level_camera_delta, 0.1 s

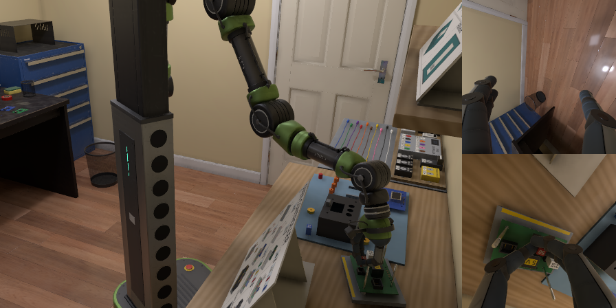R 366 695 902, -8 98 18, -39 -19 90, 0, tips 0 -9 144, 12 -4 141, -12 12 147. L -416 743 2117, 18 74 65, -26 67 -69, 126, tips 0 75 145, 12 -74 147, -12 -74 147. Base. Camera 1620, 1 41 91, 100 -3 0

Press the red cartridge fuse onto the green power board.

R500507500500500500500t500521489i500491494m500466479 L500500500500500500500 B500500500
